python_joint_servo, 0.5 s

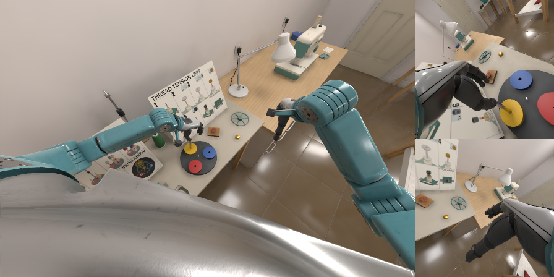R joints 43 24 -44 120 21 -105 51, 456 -123 1143, 0 0 -100, 100 0 0, 96, tips 15 -12 123, 21 106 124, 4 106 125. L joints 19 45 -42 110 35 -52 15, 425 193 974, 5 -3 -100, -86 51 -5, 42, tips 15 -18 124, 24 -75 126, 7 -75 126. Torso joints 489. Base. Head 17 58. Camera 89 21 1532, 51 16 -84, 30 -95 0
right.servo_j([0.755, 0.420, -0.760, 2.089, 0.373, -1.832, 0.887])
right.gripper.move(0.096)
right.move_thumb(0.015, -0.012, 0.123)
right.move_index(0.021, 0.106, 0.124)
right.move_middle(0.004, 0.106, 0.125)
left.servo_j([0.326, 0.786, -0.726, 1.918, 0.605, -0.903, 0.267])
left.gripper.move(0.042)
left.move_thumb(0.015, -0.018, 0.124)
left.move_index(0.024, -0.075, 0.126)
left.move_middle(0.007, -0.075, 0.126)
torso.move(0.489)
base.move(0.000, 0.000, 0.000)
head.move(0.303, 1.004)

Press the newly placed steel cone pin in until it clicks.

right.servo_j([0.757, 0.418, -0.761, 2.084, 0.372, -1.831, 0.885])
left.servo_j([0.311, 0.782, -0.734, 1.864, 0.609, -0.849, 0.238])
left.move_thumb(0.015, -0.019, 0.124)
left.move_middle(0.007, -0.076, 0.126)
